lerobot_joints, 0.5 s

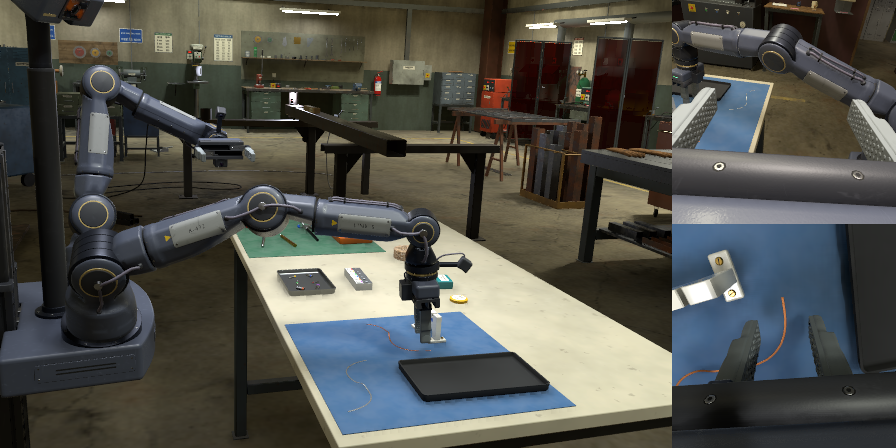R joints 7 67 -46 24 24 82 172, 674 -412 905, 8 -2 -100, -28 -96 0, 40. L joints 2 7 -2 109 66 85 66, 378 69 1203, -2 -100 -7, -100 2 1, 110. Torso joints 486. Camera 17 -1517 1442, 37 90 -24, 93 -37 4
{"right_j1.pos": 6.7, "right_j2.pos": 67.3, "right_j3.pos": -45.6, "right_j4.pos": 24.2, "right_j5.pos": 23.9, "right_j6.pos": 82.1, "right_j7.pos": 172.4, "right_grip.pos": 36, "left_j1.pos": 1.9, "left_j2.pos": 6.5, "left_j3.pos": -2.4, "left_j4.pos": 108.7, "left_j5.pos": 66.1, "left_j6.pos": 84.8, "left_j7.pos": 65.6, "left_grip.pos": 100, "t1.pos": 486.3}

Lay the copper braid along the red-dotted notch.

{"right_j1.pos": 6.9, "right_j2.pos": 68.4, "right_j3.pos": -47.5, "right_j4.pos": 22.5, "right_j5.pos": 25.8, "right_j6.pos": 83.0, "right_j7.pos": 172.3, "right_grip.pos": 36, "left_j1.pos": 1.9, "left_j2.pos": 6.7, "left_j3.pos": -2.4, "left_j4.pos": 108.7, "left_j5.pos": 66.1, "left_j6.pos": 84.9, "left_j7.pos": 65.5, "left_grip.pos": 100, "t1.pos": 486.7}
